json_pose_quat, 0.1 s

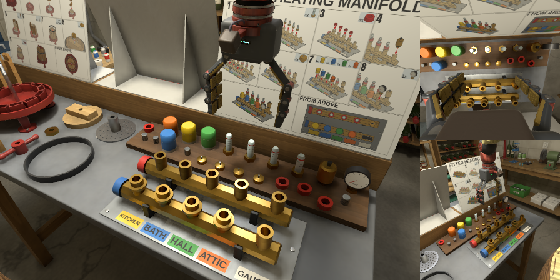R 548 -303 1037, -1 0 -100, -27 -96 1, 122. Base. Camera 86 -332 1322, 78 17 -60, 21 -98 -2
{"arm": {"position": [0.548, -0.303, 1.037], "rotation": [0.003, 0.991, -0.137, -0.004], "gripper": 0.122}, "base": [0.000, 0.000, 0.000]}

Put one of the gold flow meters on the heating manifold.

{"arm": {"position": [0.590, -0.282, 1.002], "rotation": [-0.001, 0.991, -0.137, -0.002], "gripper": 0.082}}
